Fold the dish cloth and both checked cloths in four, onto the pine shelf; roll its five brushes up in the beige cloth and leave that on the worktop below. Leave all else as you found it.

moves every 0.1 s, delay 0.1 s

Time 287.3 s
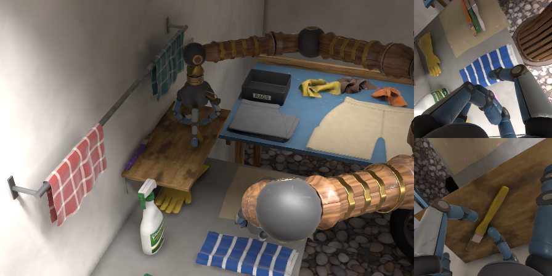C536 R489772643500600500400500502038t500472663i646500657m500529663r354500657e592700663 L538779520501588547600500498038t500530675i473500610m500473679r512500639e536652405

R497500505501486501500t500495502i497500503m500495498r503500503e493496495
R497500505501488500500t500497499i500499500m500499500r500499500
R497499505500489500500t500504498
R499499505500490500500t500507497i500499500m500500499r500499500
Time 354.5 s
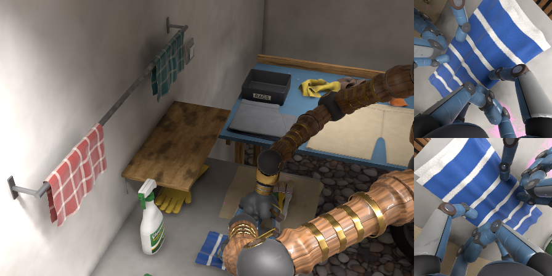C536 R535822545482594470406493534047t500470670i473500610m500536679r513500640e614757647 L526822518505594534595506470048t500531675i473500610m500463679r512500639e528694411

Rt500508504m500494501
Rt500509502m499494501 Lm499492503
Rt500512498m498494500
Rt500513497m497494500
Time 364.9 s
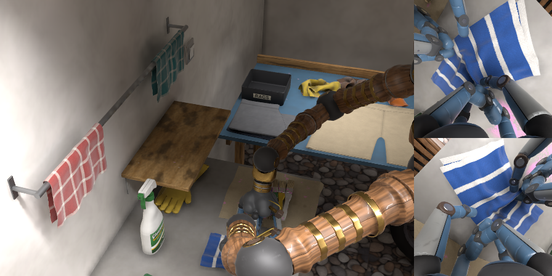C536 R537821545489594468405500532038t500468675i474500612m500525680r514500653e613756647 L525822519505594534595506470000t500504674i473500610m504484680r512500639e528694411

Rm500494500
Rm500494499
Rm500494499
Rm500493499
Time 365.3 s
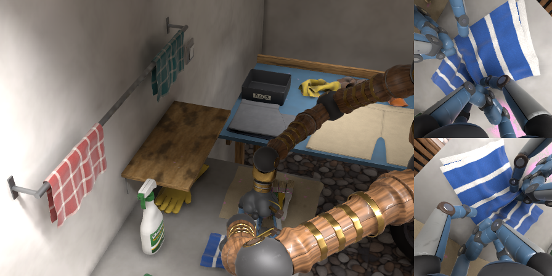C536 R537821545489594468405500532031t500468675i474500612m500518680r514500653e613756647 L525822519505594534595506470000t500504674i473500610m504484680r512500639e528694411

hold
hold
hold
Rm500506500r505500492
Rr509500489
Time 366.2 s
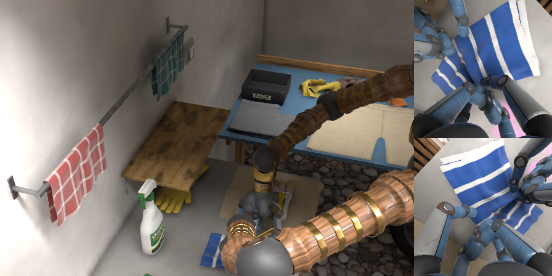C536 R537821545489594468405500532031t500468675i475500612m500519679r517500647e613756647 L525822519505594534595506470000t500504674i473500610m504484680r512500639e528694411

Rm500506500r508500489
Rm500506500r508500489
Rm500506500r508500489
Rr508500489
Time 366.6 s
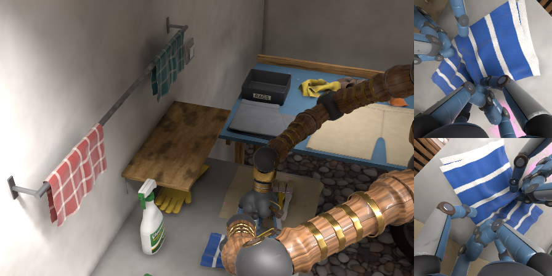C536 R537821545489594468405500532038t500468675i475500611m500526679r518500645e613756647 L525822519505594534595506470000t500504674i473500610m504484680r512500639e528694411

hold
Rr508500489
hold
R502500501501501502500
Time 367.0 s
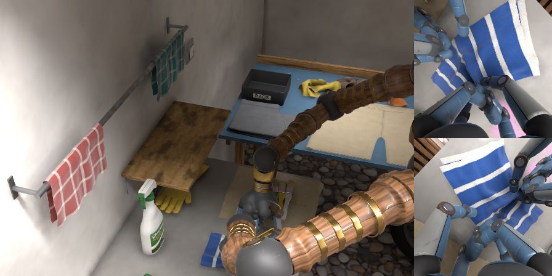C536 R537821545489594468405500532042t500468675i475500611m500530679r518500645e613756647 L525822519505594534595506470000t500504674i473500610m504484680r512500639e528694411

R502501501501502504500r508500489
R502501500501502504500
R502501500501501504500
hold
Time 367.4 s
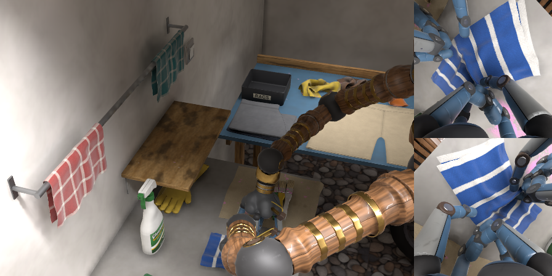C536 R537822545483594469406494534042t500468675i475500611m500530679r518500644e615757647 L525822519505594534595506470000t500504674i473500610m504484680r512500639e528694411

R501500500
hold
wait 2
R501500501
R501501500
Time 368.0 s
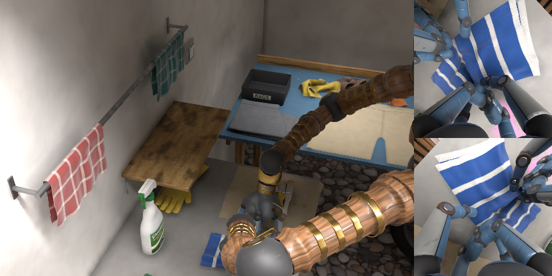C536 R537822545482594470406493535042t500468675i475500611m500530679r518500644e616758647 L525822519505594534595506470000t500504674i473500610m504484680r512500639e528694411

R501501500
hold
R501501500
Rt500501499
Rt500502497
Rt500503497
R501501500t500501498
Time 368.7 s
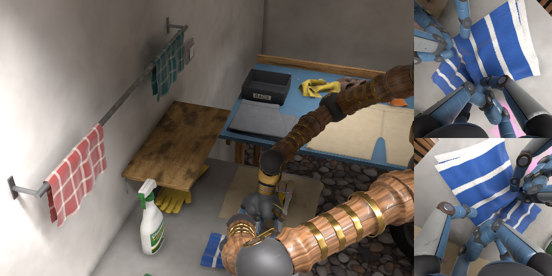C536 R537822545482594470406493535041t500469674i475500611m500529679r518500644e616758647 L525822519505594534595506470000t500504674i473500610m504484680r512500639e528694411

Rt500500498
R501501500t500498499
R501499500t500499499 L501499501500500500500
Rt500500499
Rt500501498
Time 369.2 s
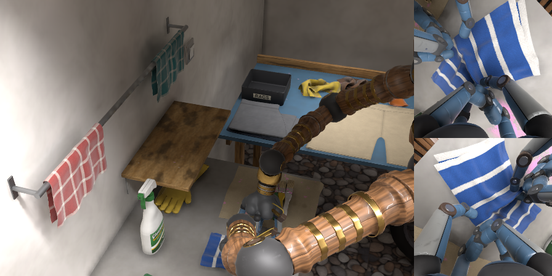C536 R537822545482594470406493535040t500469671i475500611m500529678r518500644e616758647 L525822519505594534595506470000t500504674i473500610m504484680r512500639e528694411

R501500501t500501498
Rt500501498 L502500500
R502500501500500501500t500502498
R502500500501501502500t500502498 Lm500505498
R502501499501501503500t500502497
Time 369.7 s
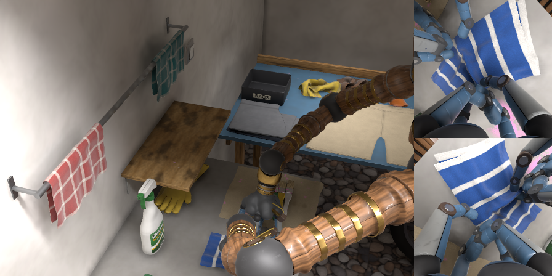C536 R537822545481593470406492535038t500471668i475500611m501529679r518500644e616758647 L525822519505594534595506470000t500504674i473500610m504484680r512500639e528694411

R502501499501501504500t500502497
R502501500501502503500t500502497
R502500500501501502500t500502498 Lm500506499
hold
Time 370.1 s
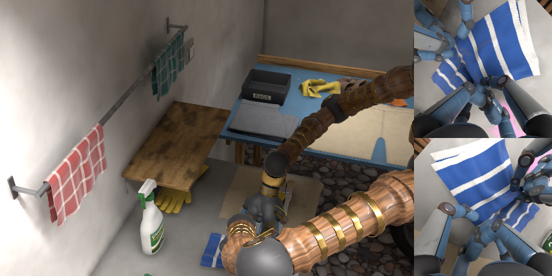C536 R537823544477593472408488536036t500474665i475500611m500529679r518500644e618759647 L525822519505594534595506470000t500504674i473500610m504484680r512500639e528694411

hold
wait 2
Rt500500501
R501501500 Lm500506498
R500503500
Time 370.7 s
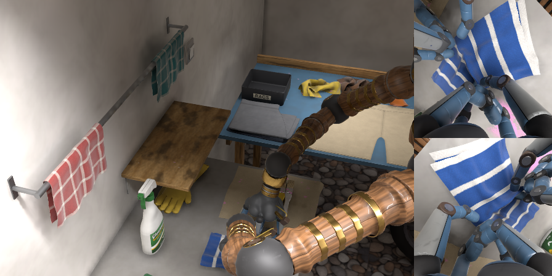C536 R537823544475593472408486536035t500475664i475500611m500530679r518500644e618759647 L525822518505594534595506470000t500505675i473500610m505486681r512500639e528694411

R500503500t500499501
R501503499t500499501 Lm499506498
Rt500499501m498503502
Rt500499502m497504503
Rm496504503
Rt500499502m496505503
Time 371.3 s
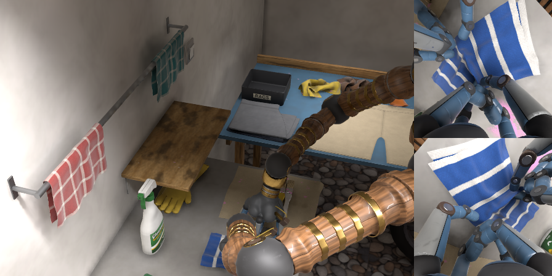C536 R537823544475593473408486536035t500474667i475500611m500528678r518500644e618760646 L525822519505594534595506470000t500505675i473500610m505486682r512500639e528694411

Rt500499502m496506503
Rt500499502m496507503
Rt500499502m496508503
Rt500498503
Rt500499501m496508503
Rt500500498
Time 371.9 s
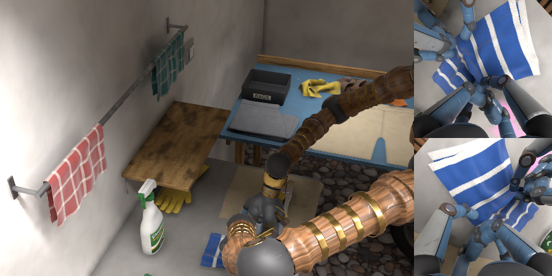C536 R537823544475593472408486536037t500472670i475500611m500529678r518500644e618760646 L525822518505594534595506470000t500505675i473500610m505486682r512500639e528694411

Rt500498499
Rt500499499m497507504
Rt500500498m497506503
Rt500514496m499504502
Rt500508504m500494500
Rt500507505
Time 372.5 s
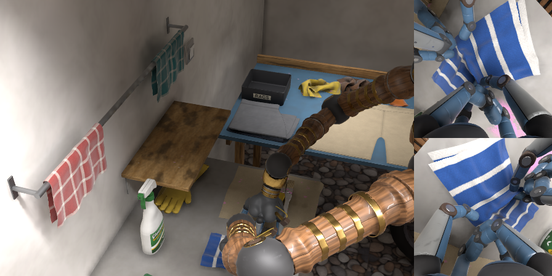C536 R537823544475593472408486536036t500474667i475500611m500529678r518500644e618760646 L525822519505594534595506470000t500505675i473500610m505486682r512500639e528694411

Rt500509503
Rt500512499m499496500
Rt500513497
Rt500514496m499497501
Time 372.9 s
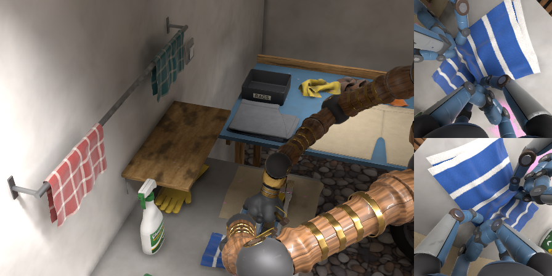C536 R536823544475593473408486536015t500489671i475500611m502524678r518500644e618760646 L525822519505594534595506470000t500505675i473500610m505486682r512500639e528694411

Rt500512496m499497501
Rm499496500
Rt500503500
Rt500500501m499497500
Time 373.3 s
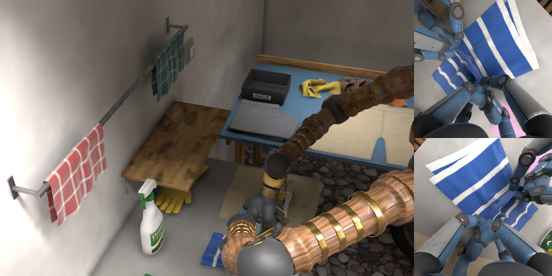C536 R537823544475593472408486536000t500502667i475500611m504521678r518500644e618760646 L525822519505594534595506470000t500505675i473500610m505486682r512500639e528694411

Rt500499502m499496500
hold
Rt500499502m499496500
Rm499496500
Rt500499502
Rt500498502m499496499
Rt500498502
Rt500498502
Rm498496499
Rm499496499
Rm499495499
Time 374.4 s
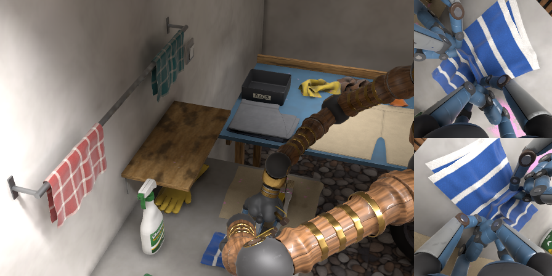C536 R537823544475593472408486537000t500499672i475500611m506516678r518500644e618760646 L525822519505594534595506470000t500505675i473500610m505486682r512500639e528694411

hold
Rm499495499
hold
Rm499495499
hold
Rm499495499
R502502500 L502499501
R501501500 L502498501
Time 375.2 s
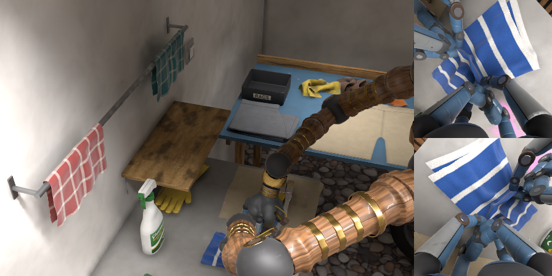C536 R537823544475593472408486537000t500498673i475500611m508514679r518500644e618760646 L525822519505594534595506470000t500505675i473500610m505486682r512500639e528694411

R501499500 L501496501
R501497500500500499500m499495499 L501494501
R500495500500499499500 L501493500
R500493500500499499500 L501493500500501500500
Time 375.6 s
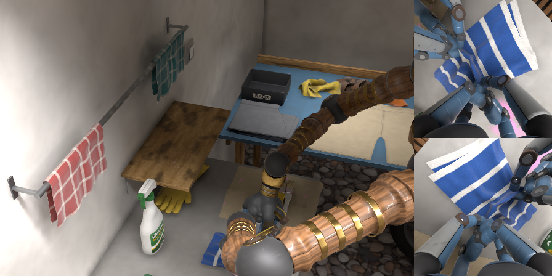C536 R536822544476593472408487536000t500497673i475500611m508513680r518500644e617760646 L525820519505594534595506470000t500505675i473500610m505486682r512500639e528693411

R500492500500499499500 L501494500
R500492501500499498500 L502494500
R500492502499499498500 L502493500
R499492501499499499500 L501493501500501500500
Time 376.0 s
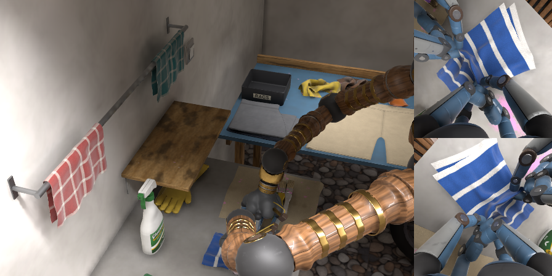C536 R536819544478594472407489535000t500497674i475500611m508513680r518500644e615758646 L525818519505594534595506469000t500505675i473500610m505486682r512500639e528690410

R499493501500499499500 L502494501
R500493501500498499500 L502494501
R500494500 L501495500500500499500
R500494500500499499500 L501495500e497494506
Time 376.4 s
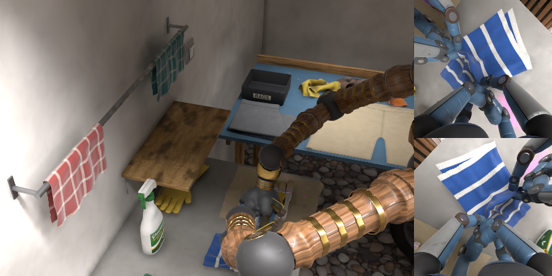C536 R535816545481594471406491533000t500497674i475500611m508513680r518500644e613756647 L525815519506594534595506468000t500505675i473500610m505486682r512500639e528688410

R500495501 L501496501500501500500
R500496501 L502497501
hold
R501499501499500500500
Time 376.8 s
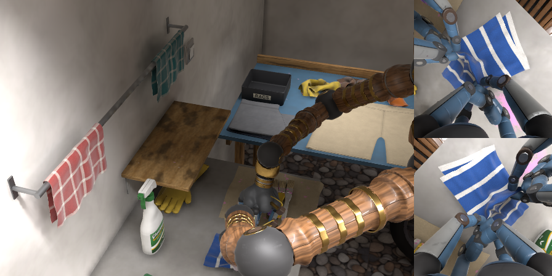C536 R535814545482594471406492532000t500497674i475500611m508513680r518500644e612755647 L525813519507594534595505468000t500505675i473500610m505486682r512500639e527686411

hold
R501499501500500500500
hold
hold
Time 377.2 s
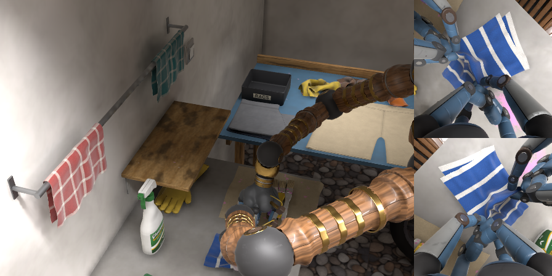C536 R535814545482594470406492532000t500497674i475500611m508513680r518500644e612755647 L525813519507594534595505468000t500505675i473500610m505486682r512500639e527686410

hold
R502500500
hold
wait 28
R501495501 L501495500
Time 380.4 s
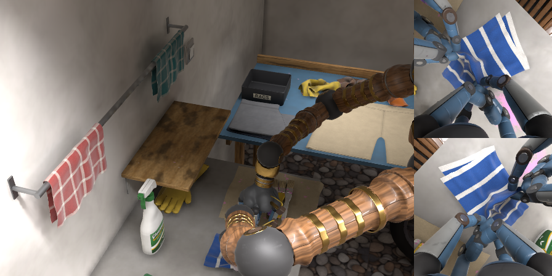C536 R535814545482594470406492532000t500497674i475500611m508513680r518500644e612755647 L525813519507594534595505468000t500505675i473500610m505486682r512500639e527686410

R501490501e494494502 L501490500
R501488501 L501488500
R501488501500500499500 L501488500
R501487501 L502487500500500501500
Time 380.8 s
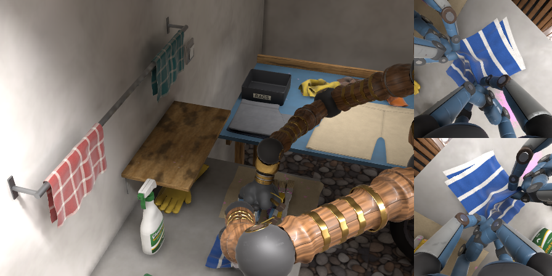C536 R535810545482594470406492532000t500497674i475500611m508513680r518500644e611753648 L525810518507594534595505468000t500505675i473500610m505486682r512500639e528684410

R501486501 L502486500
R501485501 L501484500
R501484502 L501483500e500485501
R501483502499500499500 L501483500
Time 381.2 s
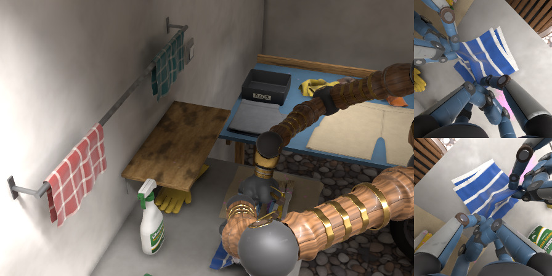C536 R535805545483594470406493532000t500497674i475500611m508513680r518500644e609752649 L525804518506594534595506468000t500505675i473500610m505486682r512500639e529679408

R500482502e493490503 L501483501500500501500
R501481501500500500500 L502481501
R501480501501500501500 L502480500500500501500
R501479502501500502500 L501480500501500502500
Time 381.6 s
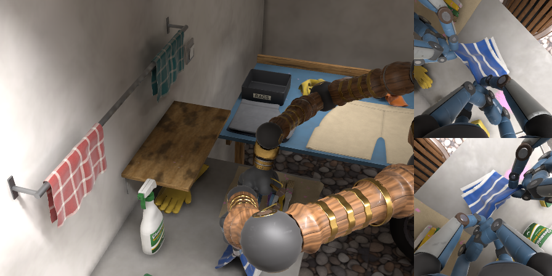C536 R534796546483594470406493532000t500497674i475500611m508513680r518500644e607748650 L525795518505594534594507468000t500505675i473500610m505486682r512500639e530673407

R500479502500500502500 L501479501501500502500e503484499
R500478502500500502500 L501478502501500502500
R500477503501500502500 L500477503501500502500
R500477502501500503500 L500477502501500503500
